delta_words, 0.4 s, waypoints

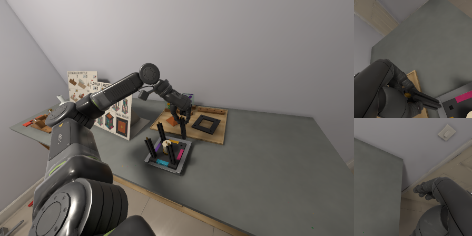R 328 90 66, 0 100 0, 69 0 72, 96, tips 15 -12 123, 21 106 124, 4 106 125, -13 107 122, -28 104 102. L -14 322 381, 0 100 1, -96 0 27, 5, tips 15 -32 124, 16 -59 125, 7 -45 63, -10 -43 56, -22 -42 51. Base. Head 44 31. Camera 492, -7 62 78, 99 12 0

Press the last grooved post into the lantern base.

R right 0t500500500 L left 18 down 13 near 18 tipnear 1 cw 7 close 5t502481494i503518493m500500500r500500500l501500500 B500500500
